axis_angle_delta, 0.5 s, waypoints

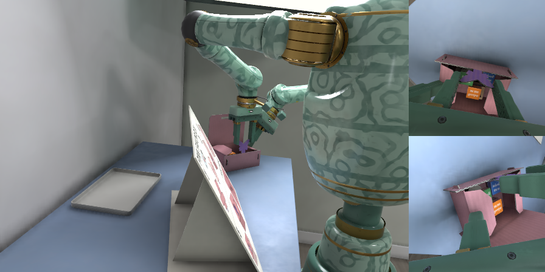R 459 40 75, -2 59 -81, -3 81 59, 0. L 412 107 109, 0 -1 -100, -3 100 -1, 53. Base. Camera -517 836 467, 82 -50 -29, -51 -86 5

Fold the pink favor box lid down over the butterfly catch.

right position: 0.0 0.0 -0.4; rotation: -0.96 0.29 0.03 0.5; gripper: 0.0
left position: 1.1 0.0 -0.3; rotation: -0.22 -0.97 0.12 0.1; gripper: 4.9
base: 0.0 0.0 0.0
